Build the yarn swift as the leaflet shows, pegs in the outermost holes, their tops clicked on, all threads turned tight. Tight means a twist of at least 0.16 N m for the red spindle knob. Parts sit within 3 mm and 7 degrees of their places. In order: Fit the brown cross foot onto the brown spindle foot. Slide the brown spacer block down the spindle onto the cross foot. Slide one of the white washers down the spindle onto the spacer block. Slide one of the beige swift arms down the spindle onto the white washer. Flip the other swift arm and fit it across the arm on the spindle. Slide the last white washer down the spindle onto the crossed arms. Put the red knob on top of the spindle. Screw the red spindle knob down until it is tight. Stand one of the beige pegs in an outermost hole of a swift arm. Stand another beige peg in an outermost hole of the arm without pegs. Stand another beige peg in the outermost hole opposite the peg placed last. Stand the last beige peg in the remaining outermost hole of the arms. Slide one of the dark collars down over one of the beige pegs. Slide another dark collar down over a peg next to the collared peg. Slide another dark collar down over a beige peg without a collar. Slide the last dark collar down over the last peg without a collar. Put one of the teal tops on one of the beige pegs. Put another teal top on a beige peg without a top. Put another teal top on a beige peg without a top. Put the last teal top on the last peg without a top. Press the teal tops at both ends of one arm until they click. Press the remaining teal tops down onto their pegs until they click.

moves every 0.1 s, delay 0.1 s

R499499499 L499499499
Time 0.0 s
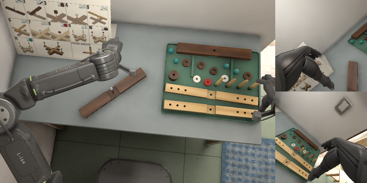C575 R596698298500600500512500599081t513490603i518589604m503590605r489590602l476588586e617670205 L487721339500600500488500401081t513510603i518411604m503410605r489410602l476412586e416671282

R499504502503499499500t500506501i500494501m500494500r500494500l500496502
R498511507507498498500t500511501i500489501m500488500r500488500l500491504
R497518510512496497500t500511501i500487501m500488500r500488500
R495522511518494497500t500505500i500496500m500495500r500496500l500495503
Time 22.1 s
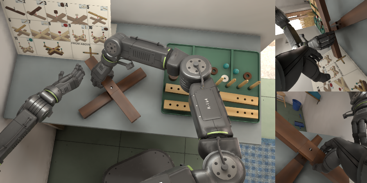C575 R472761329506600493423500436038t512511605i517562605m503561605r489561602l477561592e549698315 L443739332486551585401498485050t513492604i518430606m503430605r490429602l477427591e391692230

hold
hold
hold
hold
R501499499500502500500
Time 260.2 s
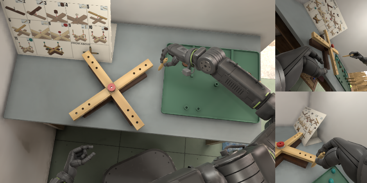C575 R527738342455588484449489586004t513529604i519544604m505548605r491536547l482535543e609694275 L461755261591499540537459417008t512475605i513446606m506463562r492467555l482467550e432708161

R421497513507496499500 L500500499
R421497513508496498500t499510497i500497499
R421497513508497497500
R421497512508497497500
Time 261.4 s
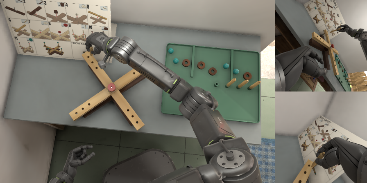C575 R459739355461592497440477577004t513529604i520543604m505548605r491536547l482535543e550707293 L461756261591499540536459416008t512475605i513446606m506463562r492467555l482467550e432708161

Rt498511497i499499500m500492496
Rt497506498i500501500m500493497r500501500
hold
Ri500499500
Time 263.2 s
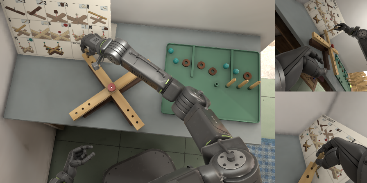C575 R455742355463593497439478576005t511528604i520544605m505548605r491536547l482535543e546706293 L461756261591499540536459416008t512475605i513446606m506463562r492467555l482467550e432708161

R501506499
R501504498499500499500
R501502499497500498500
R499502502493500495500t499507498
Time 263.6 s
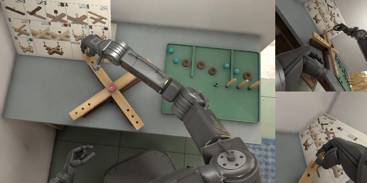C575 R455744355464593497439479576005t513528603i520544605m505548605r491536547l482535543e545706293 L461756261591499540536459416008t512475605i513446606m506463562r492467555l482467550e432708161

R496502506490500492500
R494506508489500492500
R494510508490500493500t500508498i499499499m499492496
R496509505t500510497i499498499m499491495
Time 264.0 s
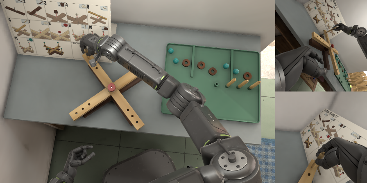C575 R454746356470595489438489578005t512528604i520544605m505548605r491536547l482535543e541702296 L461756261591499540536459416008t512475605i513446606m506463562r492467555l482467550e432708161

R499506502497500497500t500511497
R501502500t499508498m500492496
Rt499509497
Rt499510497m501491496
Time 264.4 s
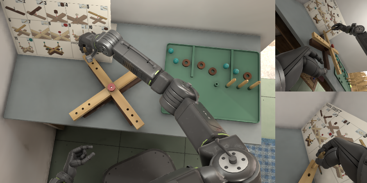C575 R453748357474595484437496578004t513529604i520544605m504547605r491536547l482535543e536699297 L461756261591499540536459416008t512475605i513446606m506463562r492467555l482467550e432708161

hold
hold
R501497499
R501493499
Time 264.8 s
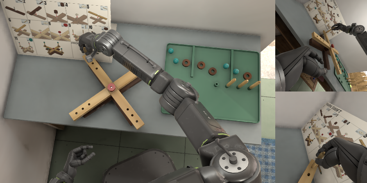C575 R453748357474595484437496578004t513529604i520544605m506547605r491536547l482535543e536699298 L461756261591499540536459416008t512475605i513446606m506463562r492467555l482467550e432708161

R502488499
R502484499502500502500t498506498i500499500m499493496
R504483496506500505500
R506486492511500508500
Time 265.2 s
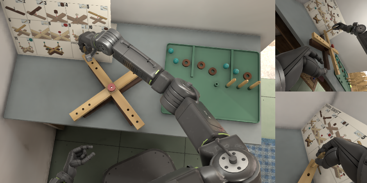C575 R453745357474595484438496578005t513528604i520544605m506548605r491536547l482535543e537699298 L461756261591499540536459416008t512475605i513446606m506463562r492467555l482467550e432708161

R507489491512500509500t498508498
R507492491511500508500t498510497m499492496
R505495494507500506500t499511496i499499499
Rt499512496i499498499
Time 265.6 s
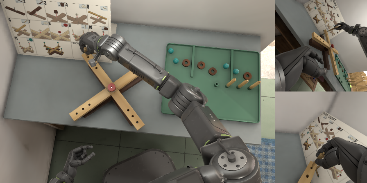C575 R455741355467594495439483577005t512528604i520544605m506547605r491536547l482535543e544704295 L461756261591499540536459416008t512475605i513446606m506463562r492467555l482467550e432708161

Rm499491496
hold
R501499499
Rt498507498i500499500m499493497
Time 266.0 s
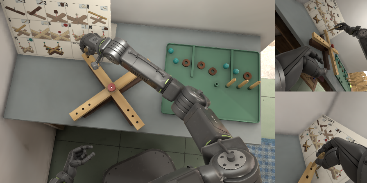C575 R455741355464593498439478576005t513528604i520544605m505547605r491536547l482535543e546706294 L461756261591499540536459416008t512475605i513446606m506463562r492467555l482467550e432708161

hold
R500501500501500499500
R499503500501500498500t499507498
R498505500502500497500
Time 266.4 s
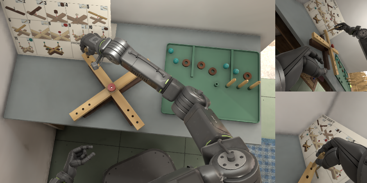C575 R455741355464593498439478576005t512528604i520544605m504547605r491536547l482535543e546706293 L461756261591499540536459416008t512475605i513446606m506463562r492467555l482467550e432708161

R499506500502500496500
R499507500
R500507499
R501507499t499509497m500493496
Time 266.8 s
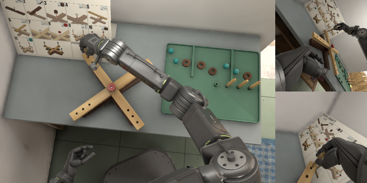C575 R454743355467594499438479576005t512528604i520544605m504547605r491536547l482535543e544705293 L461756261591499540536459416008t512475605i513446606m506463562r492467555l482467550e432708161

R501506499t499510497i500498499m500492496
R502504499499500499500
R501502499497500498500
R499502502493501495500m500491496
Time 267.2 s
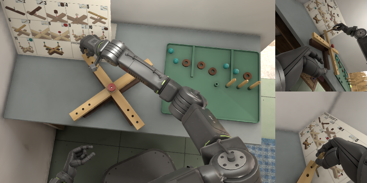C575 R454745355468595499438480576004t512528604i520543605m504547605r491536547l482535543e543705293 L461756261591499540536459416008t512475605i513446606m506463562r492467555l482467550e432708161

R496503506490501493500t499510497
R495507508489500492500t499511497
R495510507490500493500t500512496m500490495
R497509505494500495500
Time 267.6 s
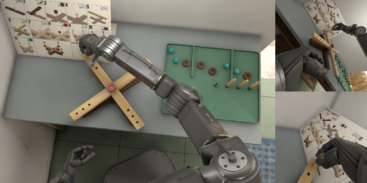C575 R454747356474596491438490578004t512528604i520543605m505547605r491536547l482535543e539702296 L461756261591499540536459416008t512475605i513446606m506463562r492467555l482467550e432708161

R499505502497500497500
hold
hold
hold
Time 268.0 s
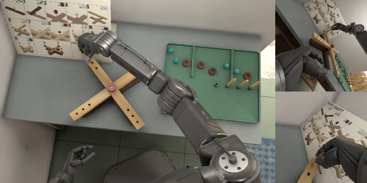C575 R453749357478597486437497578004t513529604i520543605m506548605r491536547l482535543e534698297 L461756261591499540536459416008t512475605i513446606m506463562r492467555l482467550e432708161

hold
Rt499506499i500499500m499495498
Rt499500500i500499500m500499500
Rt500499500i500501500m500501500
Rt500499500i500502500m500502500
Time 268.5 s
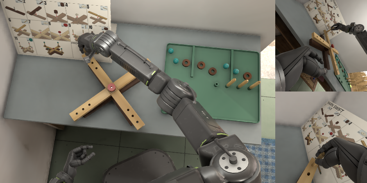C575 R453749357478597486437497578006t512527604i521543605m505548606r491536547l482535543e534698297 L461756261591499540536459416008t512475605i513446606m506463562r492467555l482467550e432708161

Rt500498500i500503500
Rt500498500i500504500m500503500
Rt500492499i500513500m500509499r500498502l500498502
Rt500491500i500514501m500510500r500499503l500499502
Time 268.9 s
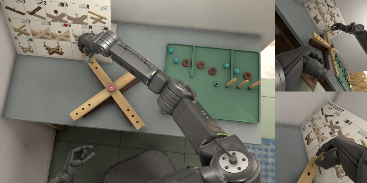C575 R453749357478597486437497578011t512525604i520547605m505551606r491536547l482535543e534698297 L461756261591499540536459416008t512475605i513446606m506463562r492467555l482467550e432708161

Rt500494500r500498505l501498505
Ri500505500r500500504l500500503
Rm500501500r500500502l500500502
Rr500500502l500500501
